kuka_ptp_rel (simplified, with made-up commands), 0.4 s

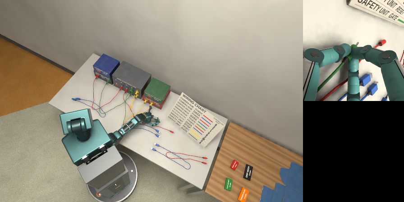R joints 84 16 80 6 -51 86, 66 -562 830, -51 -65 -56, -85 32 41, 6, tips 0 -14 153, 4 2 149, -13 8 152. Torso joints 680. Base. Camera -364 -35 2449, 34 -33 -88, -58 -81 8

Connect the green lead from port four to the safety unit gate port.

PTP_REL {A1 -0.27, A2 -0.40, A3 4.17, A4 -0.50, A5 -3.75, A6 0.76}
GRIP(0.0)
SET_thumb({thumb_x 0.0, thumb_y -2.3, thumb_z 1.1})
SET_index({index_x 2.2, index_y 1.3, index_z 1.3})
SET_middle({middle_x -2.5, middle_y 1.3, middle_z 1.5})
